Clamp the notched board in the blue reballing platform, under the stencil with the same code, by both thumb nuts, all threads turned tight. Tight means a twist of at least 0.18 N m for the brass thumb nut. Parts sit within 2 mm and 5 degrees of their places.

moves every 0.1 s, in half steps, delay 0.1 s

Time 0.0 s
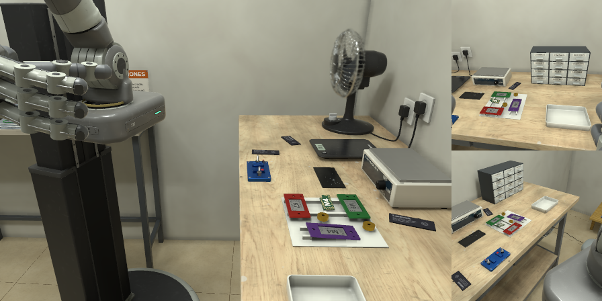C522 R451524373598516514513510401152t500408676i530590678m500590678r470590678e404448435

hold
Ri500503499r500503499
Ri500513494r500513494
Ri500521490r500521490
Ri500528482r500528482
Ri500521485r500521485
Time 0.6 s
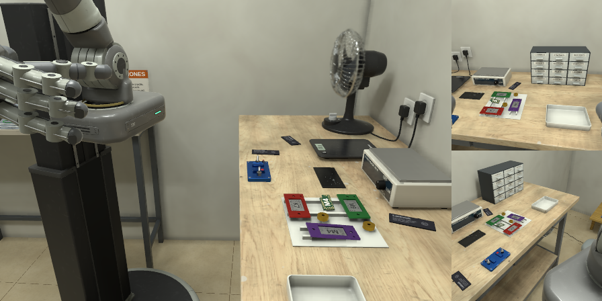C522 R451524373598516514513510401152t500408676i530611668m500590678r470611668e404448435

Ri500512490r500512490
hold
Ri500508494r500508494
Rt500501500i500507494m500499500r500507494
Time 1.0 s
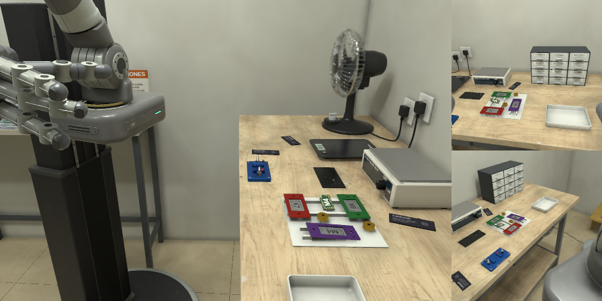C522 R451524373598516514513510401152t500407676i530619662m500590678r470619662e404448435

R511504509502498507500t500509500m500491500
R528512523506494518500t500512500m500488500
R549520538509490530500t500511500m500489500
R564528548511486540500t500509499m500490499
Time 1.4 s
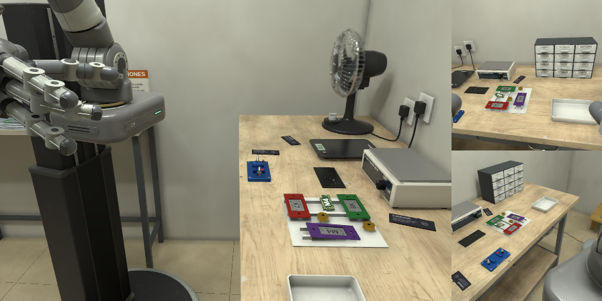C522 R457526378594527519516516402137t500418676i530625657m500579679r470625657e409445439

R570532553513484544500t500508499m500489499
R571532556513484544500t500507500m500490500
R572532554512484546500t500507500m500495500
R575532554510486547500m500499500
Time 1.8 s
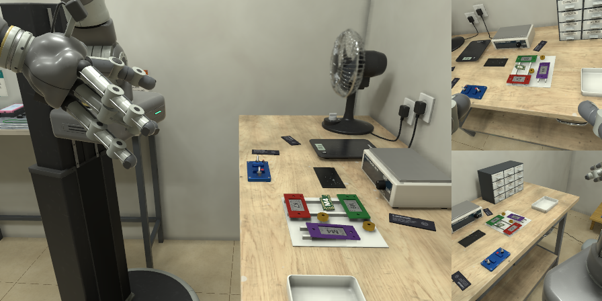C522 R473534390577553534520531407118t500426676i530625657m500568678r470625657e420441447

R576532552505492548500t500502501i500499501m500489501r500499501
R576534549496496549500t500499500i500500499m500499500r500500499
R575532544489502548500t500503500
R578530538482508544500t500507500i500499500m500494500r500499500
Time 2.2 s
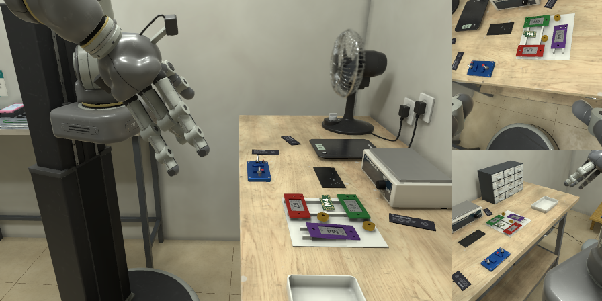C522 R489542401552577536510537407113t500428677i530622659m500564678r470622659e427438456

R580530532475512539500t500503499i500505496m500502499r500505496
R584530527473516532500i500505496r500505496
R590530523470518524500
R595530516467520512500m500503500
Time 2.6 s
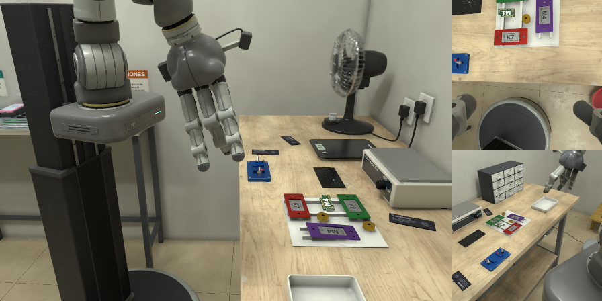C522 R507550406533593515492519402110t500431676i530624658m500565678r470624658e432436464

R597530515467520502500
R597530515470520496500
R595534516475518490500
R593538519480514483500
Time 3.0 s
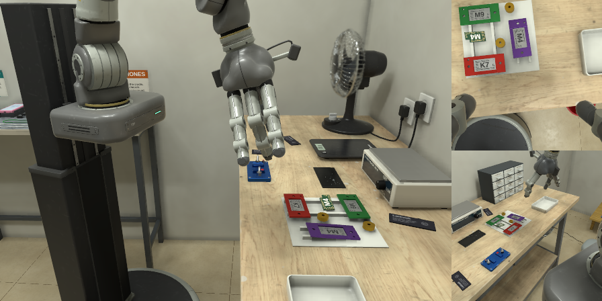C522 R529556409535593490478497402112t500431676i530625657m500567678r470625657e439437465

R589542524482512480500
R585544529487512479500
R580550535491510477500
R576554540495508475500
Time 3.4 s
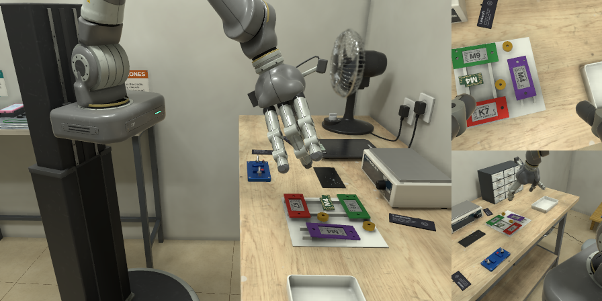C522 R549565415547585478470492405112t500431676i530625657m500567678r470625657e451441465

R570556544499506473500
R563556547500504474500
R554552542501502477500
R543542533502502481500
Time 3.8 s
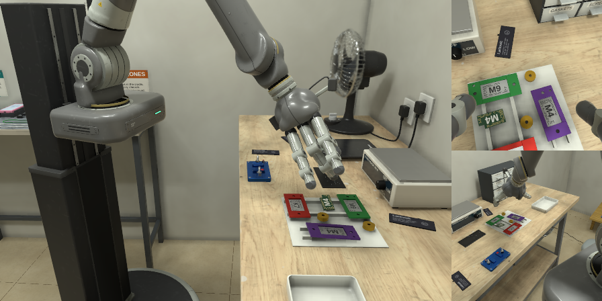C522 R564576426561575476466497406112t500431676i530625657m500567678r470625657e463447463

R524528518502502488500
R506514505
hold
hold
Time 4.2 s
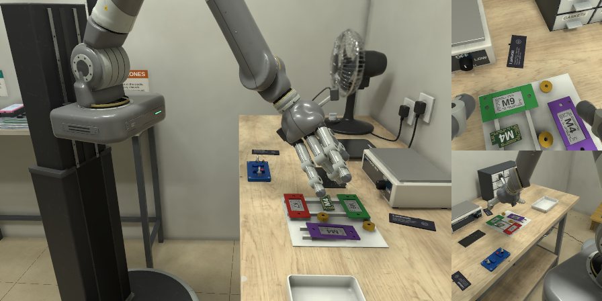C522 R567580428565572476466500406112t500431676i530625657m500567678r470625657e467450461

hold
hold
R499504502502488504500t500506500m500495500e494502482
R500506503502476510500t500514500m500488500
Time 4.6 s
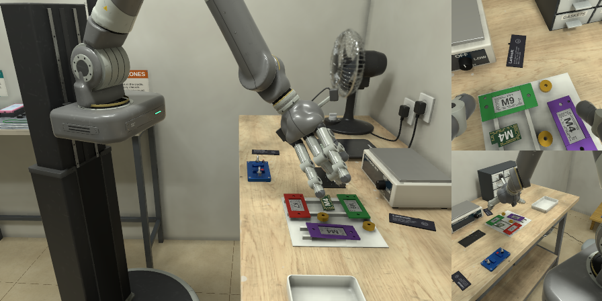C522 R567580429565573479469500405111t500432676i530625657m500566678r470625657e467450459

R498508499503470513500t500513500m500488500
R499508502503468513500t500509500m500488500
R499506502500466513500m500488498
R500506503500464513500t500503500m500488494
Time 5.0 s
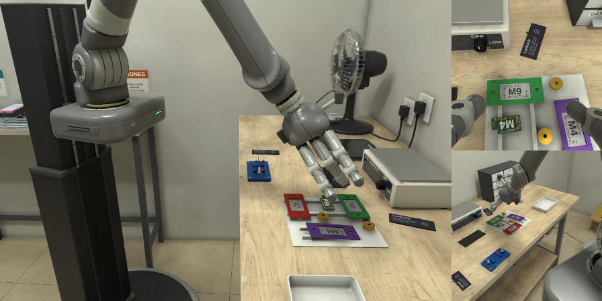C522 R567582430561579494492498400085t500443676i530625657m500551678r470625657e461453444

R500506503501464514500t500505500m500488489
R500508503501464514500t500508500m500486484
R501510506496452517500t500512493m500488488e489548426
R502514510491436524500t500512490m500489493e505560431
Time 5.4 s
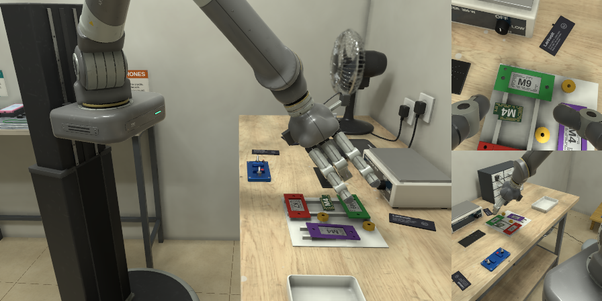C522 R567584431550586509523497403060t500450675i530625657m500534662r470625657e456461427

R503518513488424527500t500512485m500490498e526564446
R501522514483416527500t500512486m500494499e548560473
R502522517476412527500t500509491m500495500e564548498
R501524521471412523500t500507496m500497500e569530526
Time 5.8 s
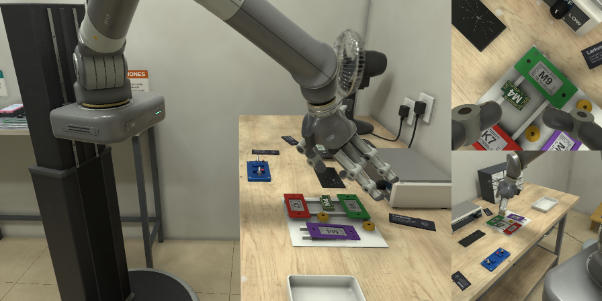C522 R566589434522596519576496435036t500466659i530625657m500525660r470625657e465474420

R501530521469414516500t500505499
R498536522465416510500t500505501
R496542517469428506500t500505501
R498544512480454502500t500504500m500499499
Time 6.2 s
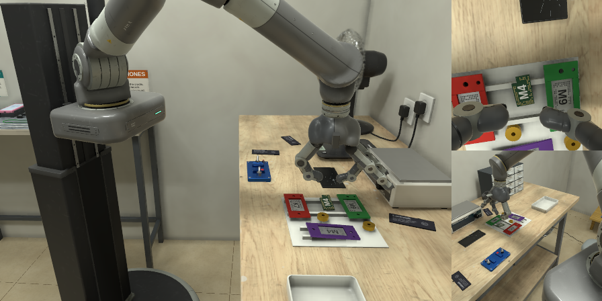C522 R566596438506600504600495492028t500471658i530625657m500523660r470625657e477477427

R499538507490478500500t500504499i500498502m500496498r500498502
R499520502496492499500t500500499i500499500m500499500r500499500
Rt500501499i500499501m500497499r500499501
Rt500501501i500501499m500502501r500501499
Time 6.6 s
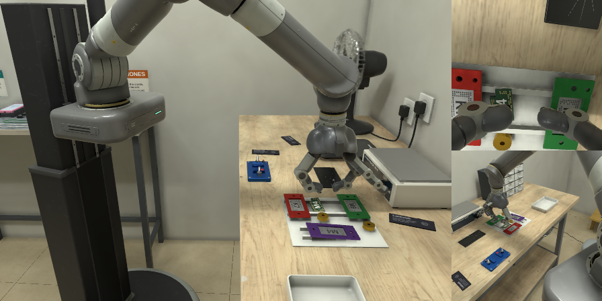C522 R566602438506600500600494503024t500474657i530622660m500521659r470622660e480478429

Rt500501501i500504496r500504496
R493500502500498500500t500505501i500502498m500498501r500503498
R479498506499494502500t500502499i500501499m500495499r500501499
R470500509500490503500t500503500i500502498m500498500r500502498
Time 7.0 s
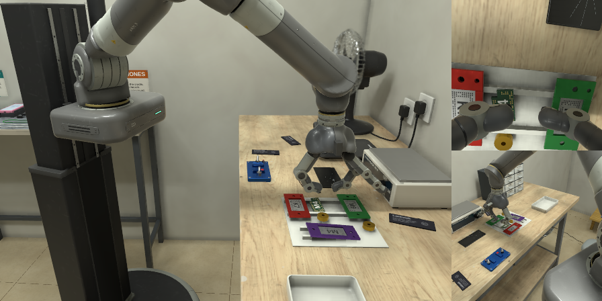C522 R564602439505600500600495505020t500477658i530622659m500520660r470624658e479477429

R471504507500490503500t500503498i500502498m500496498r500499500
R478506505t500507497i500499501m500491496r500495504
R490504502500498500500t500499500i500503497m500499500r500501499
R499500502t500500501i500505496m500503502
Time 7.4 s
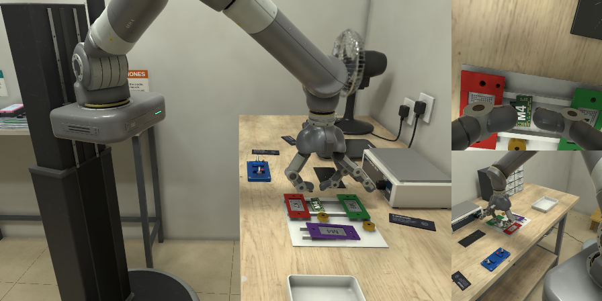C522 R559602440504600500599496510009t500481656i530621661m500513657r470621660e477476428

Ri500504496
hold
R500506500
R500516500
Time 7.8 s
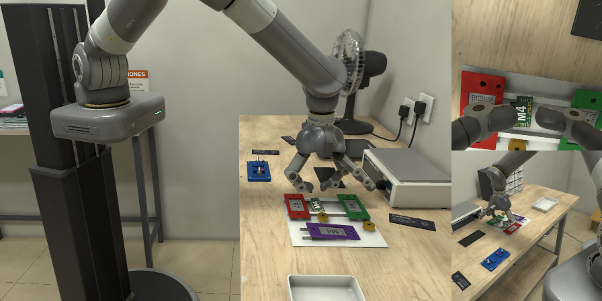C522 R559603440504600500599496510017t500479658i530624657m500519660r470625657e477476428

R500522500499498502500
R500522500
R500518500500500500500e505514491
R498512499
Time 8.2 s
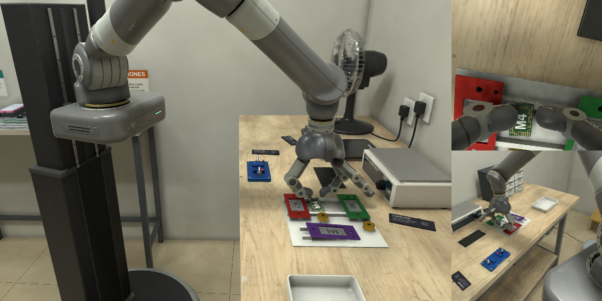C522 R559608440503600500599497511017t500479658i530625657m500519660r470625657e479479428

R498508499
hold
hold
Rt500506500m500495500
